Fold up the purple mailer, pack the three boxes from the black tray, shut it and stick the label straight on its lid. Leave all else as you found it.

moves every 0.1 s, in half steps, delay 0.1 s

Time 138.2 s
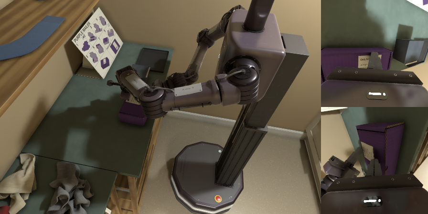C549 R488738470420560497560579485007e574688546 L463740478492589545520457588000e502653385

hold
R507496500
R535492494
R564492485
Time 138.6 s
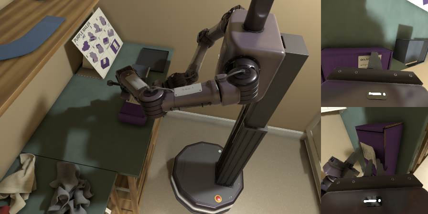C549 R491738470420560497560578484010e575688546 L463741478493589545520457588000e502653385

R561522486e504510491
R538556489e505514484
R510558497e505512486
R492542501e500506493 L504506495
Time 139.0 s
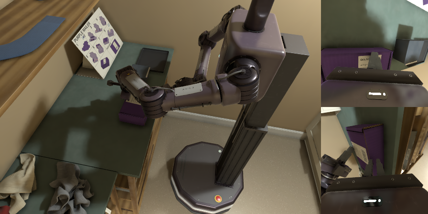C549 R500747468420560497560578484010e576690543 L463740478492589545520457588000e502653385

R489520502 L522506491
L542506487
L556508485
L559508484
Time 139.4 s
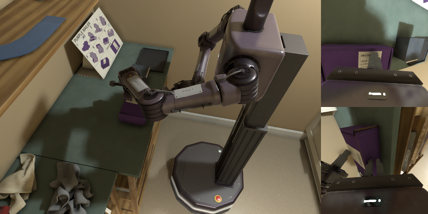C549 R498749468420560497560578484010e576691543 L469740477491589545520457588000e503654380

L558508486e504504478
L558508486e503504482
L558508486e506506479
L558508486e506506482
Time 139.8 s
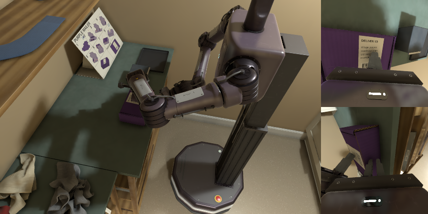C549 R498749468420560497560578484010e576691543 L479741474491589545520457588000e504654374

L556508485
L555508486
L537508490
hold
